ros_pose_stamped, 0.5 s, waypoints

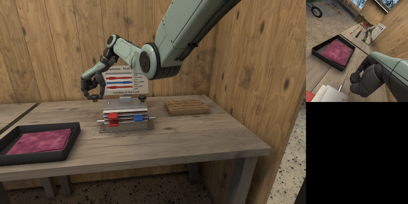R 681 -333 990, 1 -1 -100, 92 39 0, 21, tips 19 29 149, 20 84 150, 8 54 76, -13 52 68. Base. Camera 158 280 1261, 32 -87 -37, -94 -35 0
pose: {position: {x: 0.6810, y: -0.3333, z: 0.9905}, orientation: {x: 0.554, y: 0.832, z: -0.003, w: 0.007}}
gripper: {position: 0.0205}
thumb: {thumb_x: 0.0195, thumb_y: 0.0293, thumb_z: 0.1488}
index: {index_x: 0.0197, index_y: 0.0839, index_z: 0.1501}
middle: {middle_x: 0.0081, middle_y: 0.0538, middle_z: 0.0761}
ring: {ring_x: -0.0135, ring_y: 0.0521, ring_z: 0.0676}
base: {forward: 0.0000, left: 0.0000, turn_left: 0.000}

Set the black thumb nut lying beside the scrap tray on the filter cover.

pose: {position: {x: 0.6305, y: -0.3539, z: 1.0003}, orientation: {x: 0.345, y: 0.939, z: 0.000, w: 0.001}}
gripper: {position: 0.0055}
thumb: {thumb_x: 0.0216, thumb_y: 0.0530, thumb_z: 0.1428}
index: {index_x: 0.0231, index_y: 0.0604, index_z: 0.1440}
middle: {middle_x: 0.0081, middle_y: 0.0539, middle_z: 0.0760}
